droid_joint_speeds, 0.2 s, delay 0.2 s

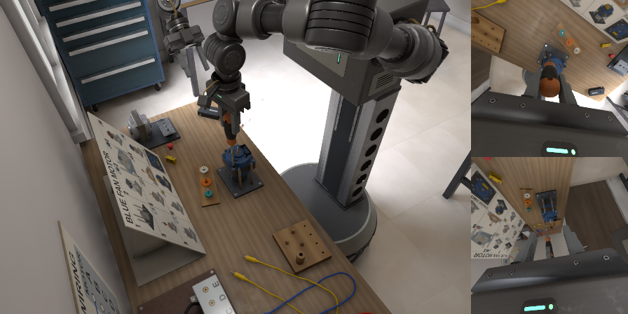R joints 116 58 -110 123 -41 28 -101, 449 -190 278, 0 69 -73, -100 0 0, 51. L joints 124 9 -111 102 -69 29 11, 493 76 271, 0 1 -100, 17 -99 -1, 32. Torso joints 701. Base. Camera 819 681 895, -33 -59 -74, -85 53 -5

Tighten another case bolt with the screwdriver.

[0.00, 0.00, 0.00, 0.00, 0.00, 0.00, 0.00, 0.53, 0.05, -0.01, -0.11, 0.05, 0.14, 0.00, -0.92, 1.00, -0.001, 0.000, 0.000, 0.00]
